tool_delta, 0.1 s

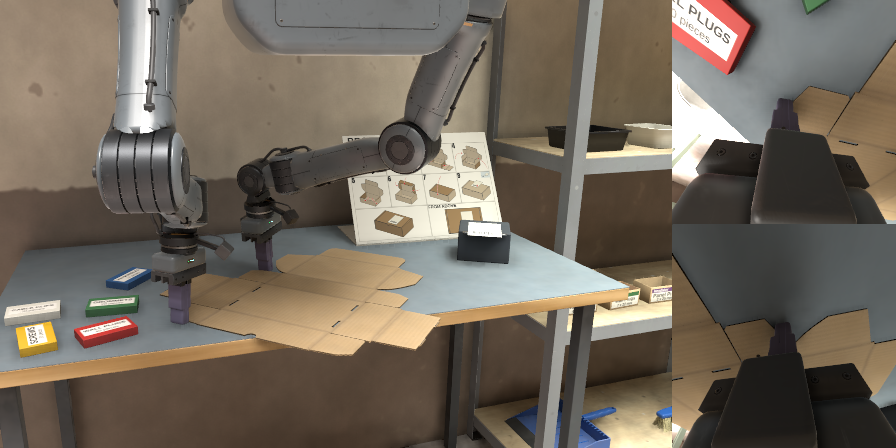R -159 454 1315, 5 99 9, 41 -10 90, 0. L -283 454 1030, -4 100 -8, 41 9 91, 0. Base. Camera 467, 0 26 97, 100 0 0

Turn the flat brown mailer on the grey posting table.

R506482499501502489501 L479488502500499490500 B500500500
